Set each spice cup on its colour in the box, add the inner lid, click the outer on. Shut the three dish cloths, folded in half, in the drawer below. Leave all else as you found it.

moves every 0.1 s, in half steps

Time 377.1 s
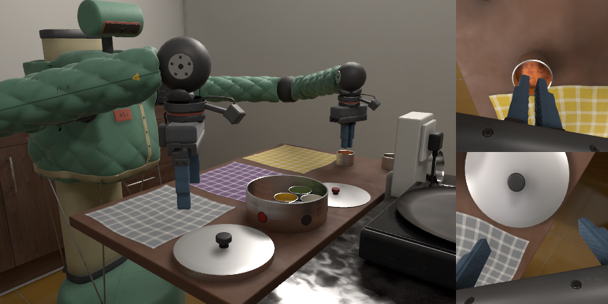C515 R481562404500600500496500400110e357532414 L590578542500600500411500454008e560544664

L496520505
L498524504
L499522503500500500500
L499516503
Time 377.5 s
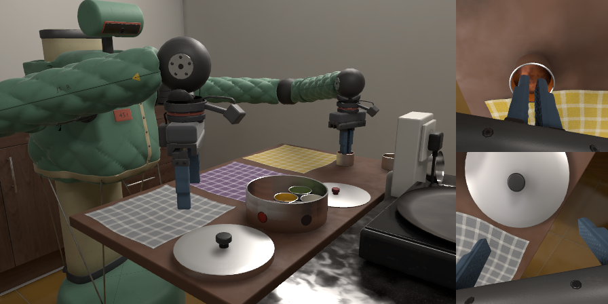C515 R481562404500600500496500400110e357532414 L590584543500600500411500454008e560546665

L499510503
hold
L499500503
hold
hold
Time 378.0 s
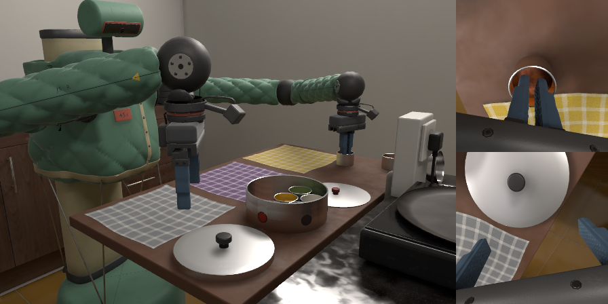C515 R481562404500600500496500400110e357532414 L590585543500600500411500454008e560547665

L499498503500500500524
hold
hold
hold
hold
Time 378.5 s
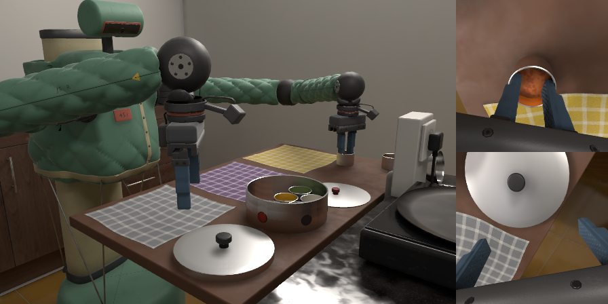C515 R481562404500600500496500400110e357532414 L590586543500600500411500454026e560547665

hold
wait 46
L498488501
L498480501
L499462503
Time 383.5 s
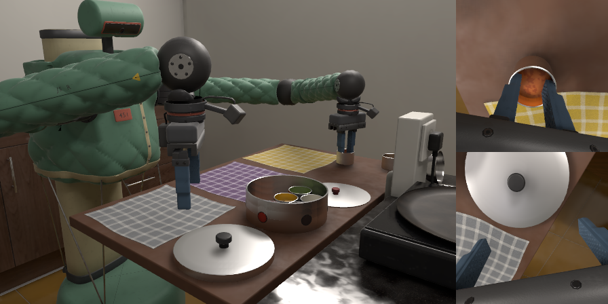C515 R481562404500600500496500400110e357532414 L590584543500600500411500454027e560546665

L499448503
Re514502500 L498428501e504468481
L496414498
L484416484
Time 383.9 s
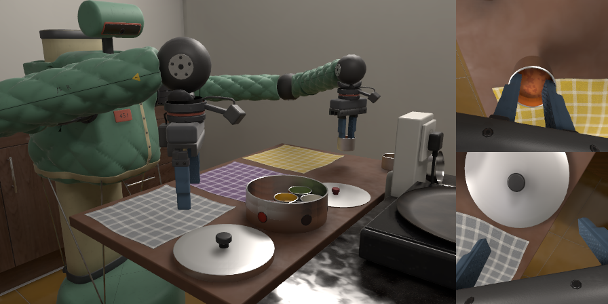C515 R481562404500600500496500400110e357532414 L590571543500600500411500454027e560540664

L469430465500498500500
L457456447
L447480437500496500500e501492431
L442496433e501492431
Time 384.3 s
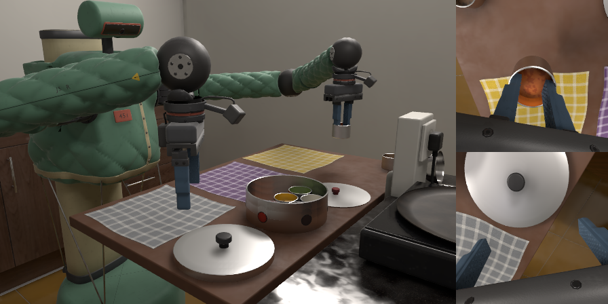C515 R481562404500600500496500400110e358533414 L582561532500600500412500452027e561535654

Re514502500 L441496431500496500500e499470431
L441494431e496464430
L442498433500496500500
L444496432
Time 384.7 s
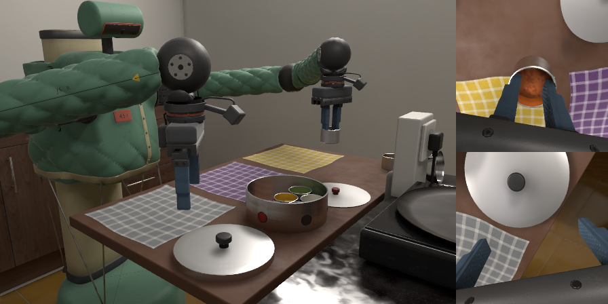C515 R481562404500600500496500400110e358533414 L570561518500600501413501450027e560530642

L443496430498496501500
L444498432498496501500e490502422
L444496432500496500500e487498417
L442496433500496500500e485500421
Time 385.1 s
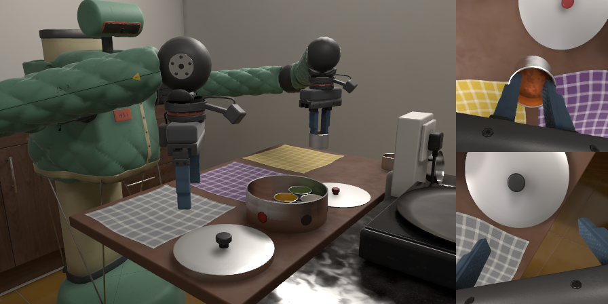C515 R482562404500600500496500400110e358532414 L558561503500600501415500448027e558529627

L441498431e482504420
L444498432497496499500e480502421
L441496431
L441496431500496500500
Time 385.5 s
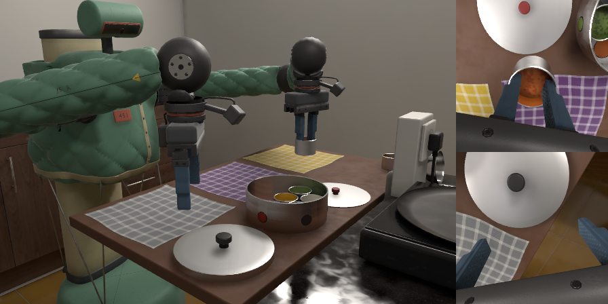C515 R481562404500600500496500400110e358532414 L546561488500600500416500446027e555528613

L441496431
L442498430500496500500
L444496432e465496417
L441496431497496499500
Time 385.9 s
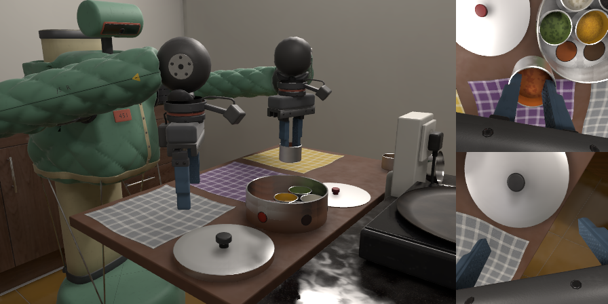C515 R481562404500600500496500400110e358532414 L535561475500600501417500444027e549527597

L444498436
L456512450500498500500
L474524469500498500500
L488524486
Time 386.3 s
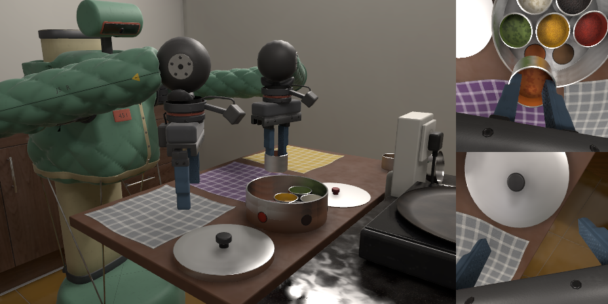C515 R481562404500600500496500400110e358532414 L525563462500600501418500442027e543528586

L496516498
L498506504
hold
hold
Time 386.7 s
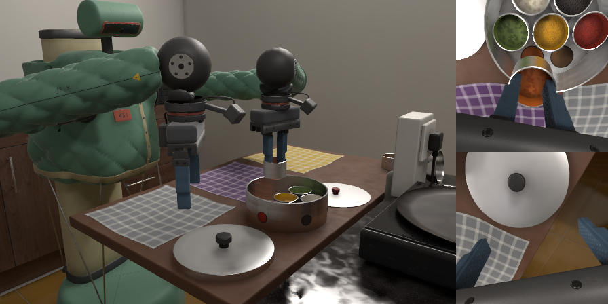C515 R481562404500600500496500400110e358532414 L525567461500600500419500442027e543529585

hold
hold
hold
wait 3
L501508504
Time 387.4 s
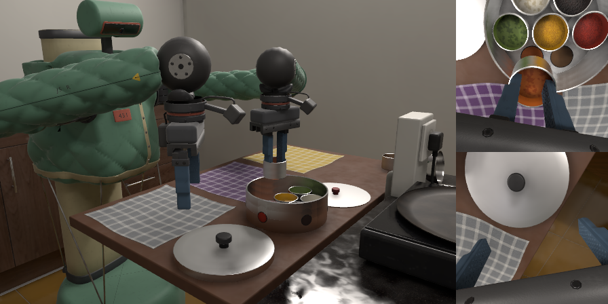C515 R481562404500600500496500400110e358532414 L525567461500600500419500442027e543529585

L501520504
L502530503
L501526502
L499516503e495510489
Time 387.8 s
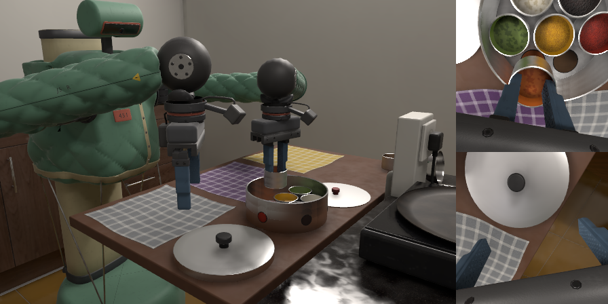C515 R482562404500600500496500400110e358532414 L525573461500600500419500442027e544533586

hold
hold
hold
hold
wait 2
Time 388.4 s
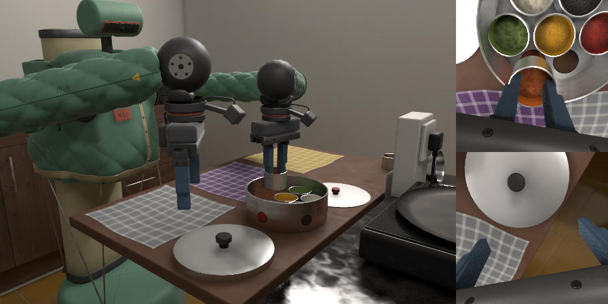C515 R481562404500600500496500400110e358532414 L525573461500600500419500442027e544532586

L499498503
L499502503
L499506503
L499508503
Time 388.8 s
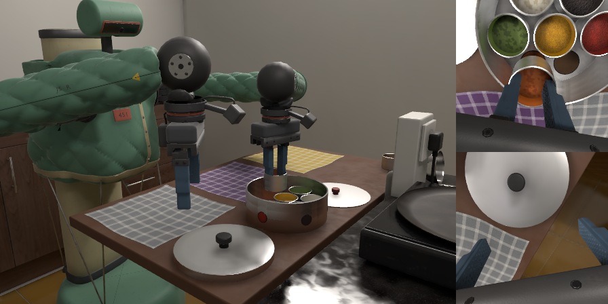C515 R481562404500600500496500400110e358532414 L525575461500600500419500442027e544533586

L499508503
L499508503
L498508504
L498508504
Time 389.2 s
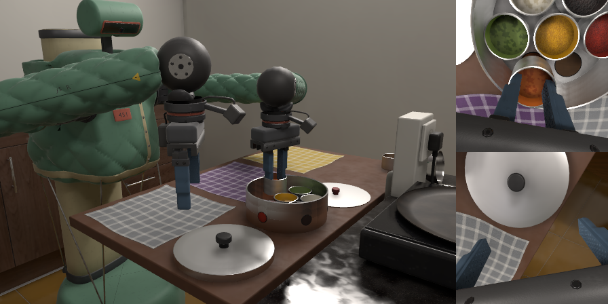C515 R481562404500600500496500400110e358532414 L525577461500600500419500442027e544534586

L499508503499500498500
L501508502
L498508501
L498508501
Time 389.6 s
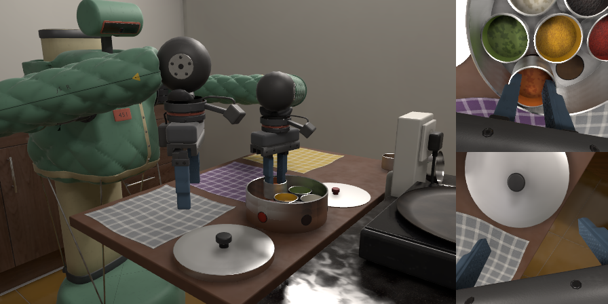C515 R481562404500600500496500400110e358532414 L525579461500600500419500442027e544536586

L498508501
L499508503
L499508503
L499508503
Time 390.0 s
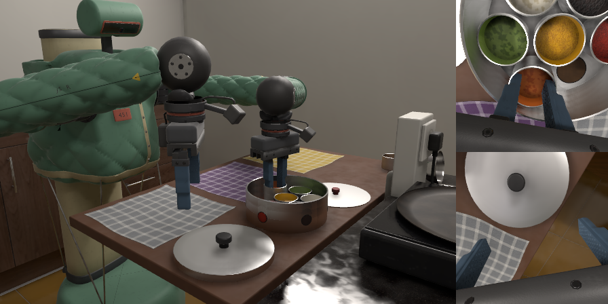C515 R481562404500600500496500400110e358532414 L525582461500600500419500442027e544537586

L499508503
L498508504
L498508504
L499506503
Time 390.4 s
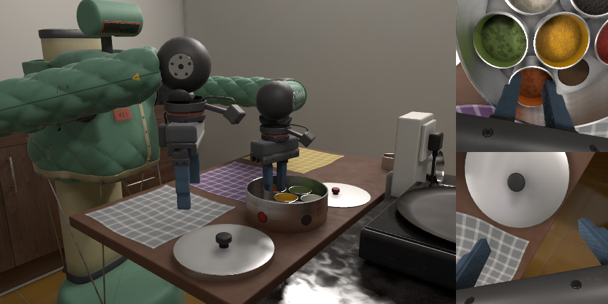C515 R481562404500600500496500400110e358532414 L525585461500600500419500442027e545539586

hold
L499496503
hold
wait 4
L498496501500500500490
